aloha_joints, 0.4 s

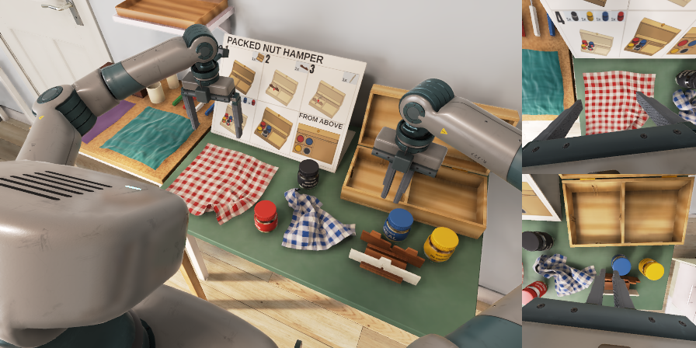R joints 92 48 -84 108 -87 96 -106, 580 -261 929, 0 0 -100, -25 -97 0, 18. L joints 86 35 -75 85 85 -102 49, 683 235 927, 0 0 -100, 0 -100 0, 128. Torso joints 625. Base. Camera 28 -169 1569, 61 26 -75, 33 -94 -5
[1.499, 0.619, -1.314, 1.487, 1.491, -1.778, 0.853, 1.00, 1.600, 0.835, -1.473, 1.882, -1.517, 1.678, -1.842, 0.14, 0.625, 0.000, 0.000, 0.000]

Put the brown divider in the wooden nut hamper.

[1.499, 0.619, -1.315, 1.487, 1.491, -1.778, 0.853, 1.00, 1.587, 0.870, -1.473, 1.933, -1.522, 1.668, -1.447, 0.14, 0.625, 0.000, 0.000, 0.000]
